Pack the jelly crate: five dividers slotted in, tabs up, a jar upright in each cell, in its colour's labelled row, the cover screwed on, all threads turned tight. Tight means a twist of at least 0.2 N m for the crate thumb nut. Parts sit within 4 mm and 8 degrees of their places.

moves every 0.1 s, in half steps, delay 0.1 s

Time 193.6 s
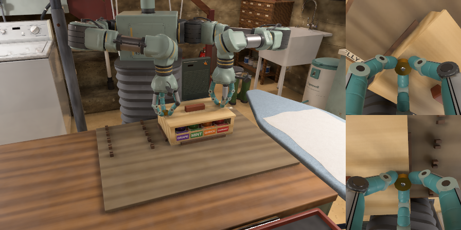C528 R490609464500600500407500536018t500482646i514509646m486509646e421542476 L546609483500600500489500401018t500517646i515490646m485491646e605553521

R498496500500640500500 L498496502500642500500
R498498500500640500500 L498498502500644500500
R498498500500640500500 L498496502500644500500
R498498500500640502500e504538498 L498496500500644500500
R496498500500638502500 L498496500500642500500
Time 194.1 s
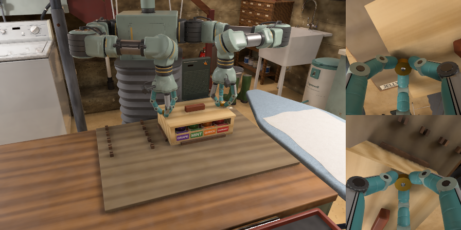C528 R491609464501600500488500599018t500483646i514509646m486509646e420548475 L547609483500600500406500465018t500517647i515490646m485491646e605551521

R496498500500638500500 L498496500500642500500i490511493
R496498502500640500500 L498498502498644500500
R496498502500640500500 L498496502498644500500
R496496502500640502500i491491494m511488493 L498496502500644500500
R496498502500638500500 L496496502500642498500
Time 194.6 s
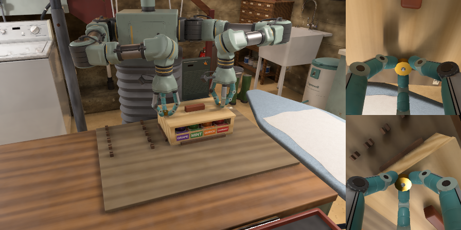C528 R491609464500600500581500558018t500482646i514509646m486509646e421556475 L547609483500600500426500568018t500517647i515491646m485491646e605547522

R496498502500634500500 L496498502500638498500
R496498502500610500500 L496496502500614500500
R496498504500582500500 L496496502500582500500
R496498504500546500500 L498496502500546500500
Ri489493494m509487493 Lt500490495i491510494m511506494
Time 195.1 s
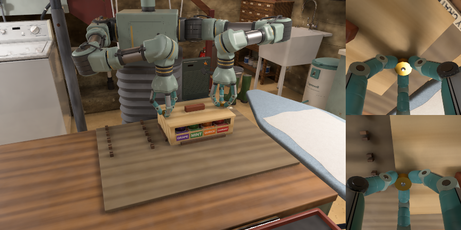C528 R491609464500600500595500470018t500482646i515508646m486509646e422563475 L547609482500600500512500599018t500517647i515491646m486491646e605545521

Lt500493497i494508496m509505496
hold
Li493508496
Rt500508497i492494496m508492496 L496498504500498500500t500494497i494506497m506503497
R496498504502492500500t500503499i497498499m502497499 L496498504500494500500t500498499i498502499m502501499
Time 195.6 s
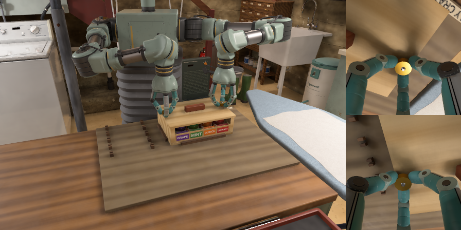C528 R491609464500600500592500461018t500482646i515509646m486509646e422563476 L547609482500600500521500598019t500518647i516491646m486491646e605545521

R496498504502482500500t500499500i501500500m499500500 L496498504500484500500t500501500i501500500m499500500
R496498504500458500500t500498500i502501500m498501500 L496496504500460500500t500502500i502499500m498499500
R498498504500432500500t500497500i503501500m497502500 L496496504500432500500t500503500i503498500m497499500
R498498502500402500500t500497500 L496498502500402500500t500504500i504498500m497499500
R498498502500384500500i502500500 L498498502500382500500i502499500
